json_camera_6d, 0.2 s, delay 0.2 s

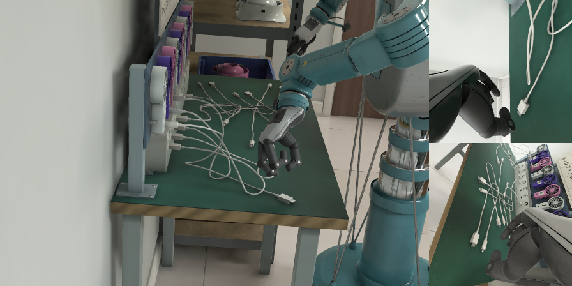R 254 -273 1984, -38 73 56, -57 29 -77, 15, tips 18 26 106, 17 68 108, 7 43 74. L 144 66 1277, 25 97 4, 74 -22 63, 15, tips 17 -26 107, 17 -68 108, 7 -44 74. Base. Camera 605, 6 -92 -39
{"right": {"position": [0.254, -0.273, 1.984], "rotation": [0.725, 0.615, -0.312, -0.573, 0.287, -0.768], "gripper": 0.015, "thumb": [0.018, 0.026, 0.106], "index": [0.017, 0.068, 0.108], "middle": [0.007, 0.043, 0.074]}, "left": {"position": [0.144, 0.066, 1.277], "rotation": [-0.620, 0.133, 0.773, 0.742, -0.221, 0.633], "gripper": 0.015, "thumb": [0.017, -0.026, 0.107], "index": [0.017, -0.068, 0.108], "middle": [0.007, -0.044, 0.074]}, "base": [0.000, 0.000, 0.000]}

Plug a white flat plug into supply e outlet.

{"right": {"position": [0.254, -0.272, 1.984], "rotation": [0.725, 0.615, -0.312, -0.573, 0.286, -0.768], "gripper": 0.015, "thumb": [0.018, 0.025, 0.106], "index": [0.017, 0.068, 0.108], "middle": [0.007, 0.043, 0.074]}, "left": {"position": [0.152, 0.083, 1.274], "rotation": [-0.684, 0.252, 0.685, 0.629, -0.271, 0.728], "gripper": 0.015, "thumb": [0.017, -0.026, 0.107], "index": [0.018, -0.069, 0.107], "middle": [0.007, -0.044, 0.074]}, "base": [0.000, 0.000, 0.000]}
